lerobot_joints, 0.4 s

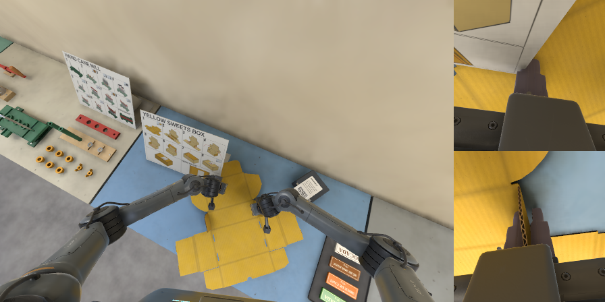R joints 23 34 -72 91 -51 -48 98, 289 -136 24, 2 6 -100, 34 -94 -5, 9. L joints 21 23 -66 83 -32 -54 83, 381 60 30, 23 -11 -97, -24 -97 5, 0. Torso joints 716. Base. Camera 216 6 944, 36 4 -93, 10 -99 0
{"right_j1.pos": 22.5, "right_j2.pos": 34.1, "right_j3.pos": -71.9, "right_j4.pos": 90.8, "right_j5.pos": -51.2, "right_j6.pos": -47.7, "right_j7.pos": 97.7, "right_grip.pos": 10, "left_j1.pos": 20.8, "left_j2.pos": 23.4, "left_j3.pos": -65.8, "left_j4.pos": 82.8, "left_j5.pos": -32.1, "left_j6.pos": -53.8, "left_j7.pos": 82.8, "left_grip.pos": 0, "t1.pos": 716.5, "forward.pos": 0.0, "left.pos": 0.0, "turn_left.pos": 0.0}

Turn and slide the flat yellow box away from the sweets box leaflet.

{"right_j1.pos": 22.2, "right_j2.pos": 34.2, "right_j3.pos": -72.0, "right_j4.pos": 89.7, "right_j5.pos": -53.7, "right_j6.pos": -49.9, "right_j7.pos": 99.7, "right_grip.pos": 0, "left_j1.pos": 21.0, "left_j2.pos": 24.8, "left_j3.pos": -64.5, "left_j4.pos": 83.8, "left_j5.pos": -32.6, "left_j6.pos": -56.3, "left_j7.pos": 83.5, "left_grip.pos": 0, "t1.pos": 716.7, "forward.pos": 0.1, "left.pos": 0.0, "turn_left.pos": 0.0}
